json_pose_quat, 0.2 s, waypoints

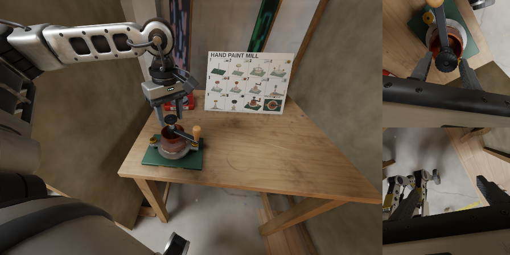R 269 -380 155, 0 0 -100, 0 -100 0, 110. L 374 226 169, 0 0 -100, -87 49 0, 52. Base. Head 25 42. Camera 116 35 416, 67 31 -67, 42 -91 0
{"right": {"position": [0.269, -0.380, 0.155], "rotation": [0.000, -1.000, 0.000, 0.000], "gripper": 0.110}, "left": {"position": [0.374, 0.226, 0.169], "rotation": [0.001, 0.506, -0.863, 0.002], "gripper": 0.052}, "base": [0.000, 0.000, 0.000], "head": [0.435, 0.736]}

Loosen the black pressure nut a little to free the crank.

{"left": {"position": [0.374, 0.226, 0.170], "rotation": [0.001, 0.509, -0.861, -0.002], "gripper": 0.024}, "head": [0.434, 0.736]}
